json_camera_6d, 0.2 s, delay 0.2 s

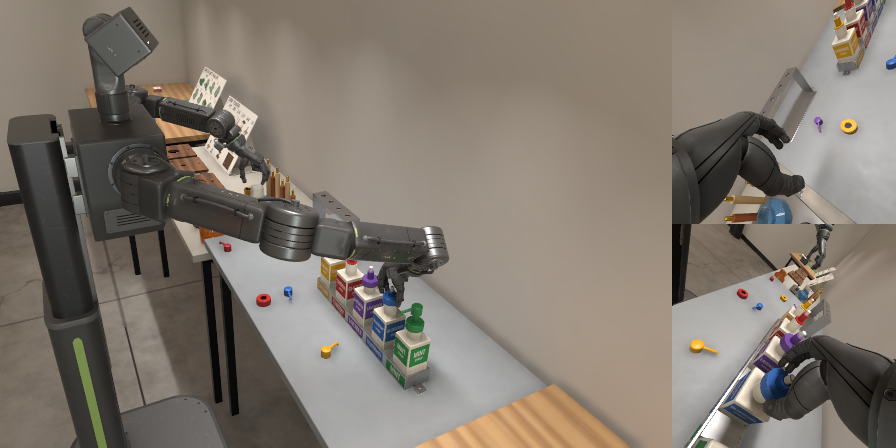R 126 163 1162, -4 89 46, -42 -43 80, 45, tips 12 10 105, 20 68 105, 5 68 106, -8 34 55, -18 33 50. L -262 -139 1625, -4 89 45, -100 -5 1, 45, tips 12 -11 104, 20 -68 105, 5 -68 106, -8 -34 55, -18 -33 50. Base. Camera 829, 4 -89 -45
{"right": {"position": [0.126, 0.163, 1.162], "rotation": [-0.908, 0.160, -0.388, -0.418, -0.433, 0.799], "gripper": 0.045, "thumb": [0.012, 0.010, 0.105], "index": [0.020, 0.068, 0.105], "middle": [0.005, 0.068, 0.106], "ring": [-0.008, 0.034, 0.055], "little": [-0.018, 0.033, 0.050]}, "left": {"position": [-0.262, -0.139, 1.625], "rotation": [-0.031, 0.452, -0.891, -0.999, -0.051, 0.009], "gripper": 0.045, "thumb": [0.012, -0.011, 0.104], "index": [0.020, -0.068, 0.105], "middle": [0.005, -0.068, 0.106], "ring": [-0.008, -0.034, 0.055], "little": [-0.018, -0.033, 0.050]}, "base": [0.000, 0.000, 0.000]}

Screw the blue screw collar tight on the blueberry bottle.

{"right": {"position": [0.125, 0.163, 1.161], "rotation": [-0.892, 0.175, -0.417, -0.450, -0.424, 0.786], "gripper": 0.046, "thumb": [0.012, 0.010, 0.105], "index": [0.020, 0.069, 0.105], "middle": [0.005, 0.069, 0.105], "ring": [-0.008, 0.034, 0.055], "little": [-0.018, 0.033, 0.050]}, "left": {"position": [-0.263, -0.139, 1.624], "rotation": [-0.032, 0.452, -0.892, -0.999, -0.050, 0.010], "gripper": 0.045, "thumb": [0.012, -0.010, 0.104], "index": [0.020, -0.068, 0.105], "middle": [0.005, -0.068, 0.106], "ring": [-0.008, -0.034, 0.055], "little": [-0.018, -0.033, 0.050]}, "base": [0.000, 0.000, 0.000]}
